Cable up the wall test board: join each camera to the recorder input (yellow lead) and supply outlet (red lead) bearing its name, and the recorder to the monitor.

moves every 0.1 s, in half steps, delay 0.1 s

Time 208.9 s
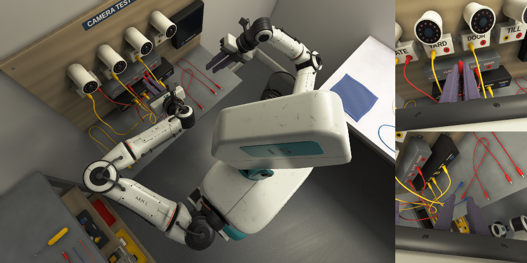C570 R523692391442582500582558499026e624679391 L456684370440535572577500564010e442651271

L424520538501490502500
L441510545500496500500
L456502541
L475500529
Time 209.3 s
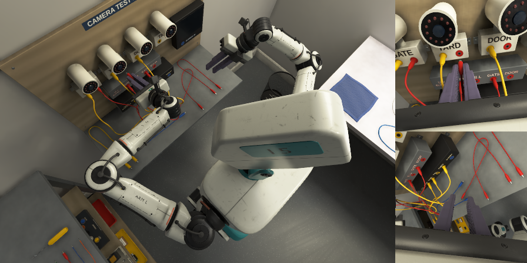C570 R523692391443582500582557499026e624679391 L440688378434535567571500570010e441656272

L491498511
L499498502
hold
hold
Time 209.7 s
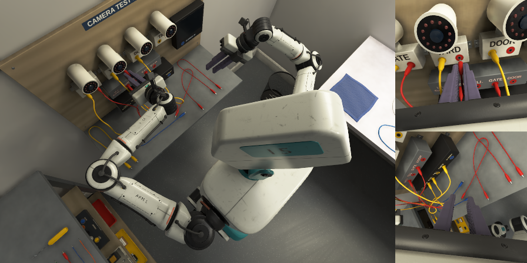C570 R523692391443582500582557499026e624679391 L438688380434535567572500570010e441656272

hold
hold
hold
hold
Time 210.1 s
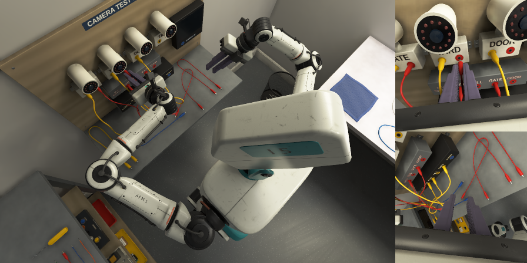C570 R523692391443582500582557499026e624679391 L438688380435535567572500570010e441656272

hold
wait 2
L495502504
L488502508
L486502509
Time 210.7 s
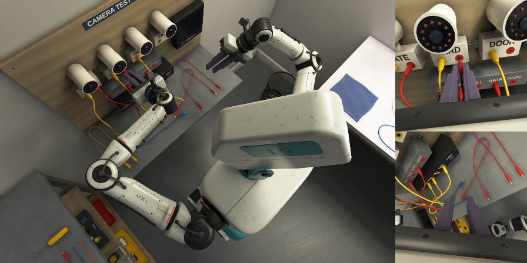C570 R523692391443582500582557499026e624679391 L438688380434535567572500570010e441656272

L488500508
L490500509
L491500511
hold
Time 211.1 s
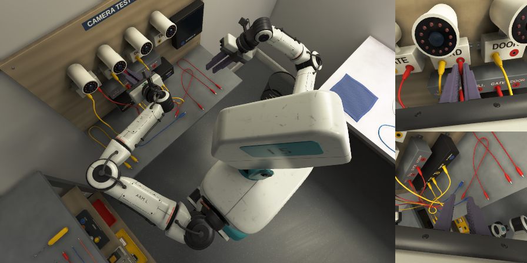C570 R523692391443582500582557499026e624679391 L435688382435535567572500570010e441657273

L497500503
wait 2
L494500506
L488500510
L485500513
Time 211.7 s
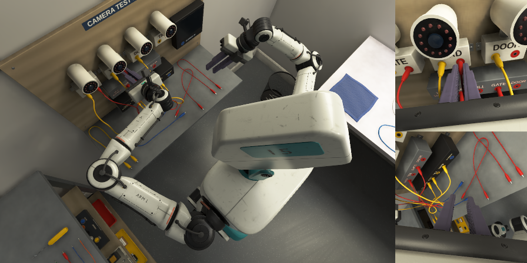C570 R523691391442582500582558499026e624679391 L435688383435535567572500570010e442657273

L482500516
L482498516
R499502502 L480498517
hold
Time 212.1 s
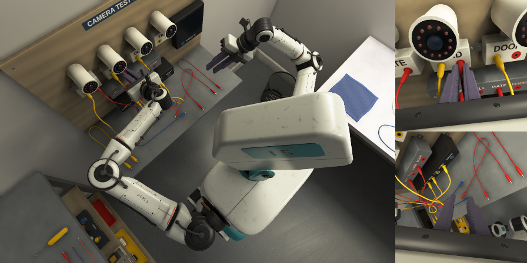C570 R524691390442582500582558499026e624679391 L434688384435536567572500570010e442657273

hold
L485498513
L490498507
L497500503
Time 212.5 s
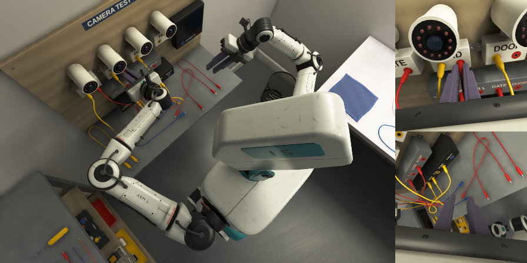C570 R524691390442582500582558499026e624679391 L434688384435536567572500570010e442657273

L500500500
L502500499
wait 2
L502500499500500500514
hold
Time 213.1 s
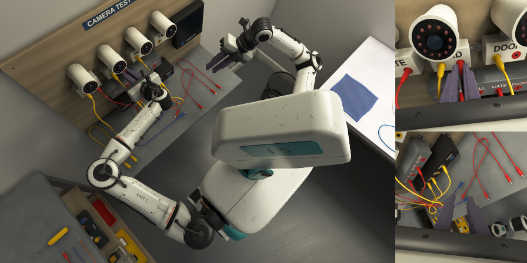C570 R523692391443582500582557499026e624679391 L434688384435535567572500570010e442657273

hold
hold
hold
hold
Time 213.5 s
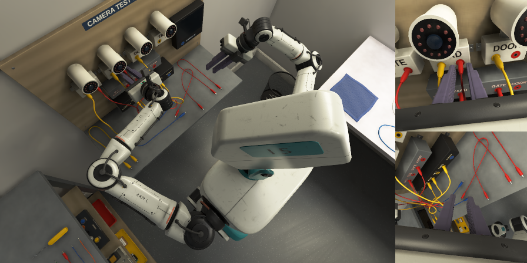C570 R523692391443582500582557499026e624679391 L434688384435535567572500570024e442657273

R500506492498502501500 L506498492
R499516475492506500500 L521496479e501486496
R497528457483510499500 L535490464
R493542444474514497500 L544484453
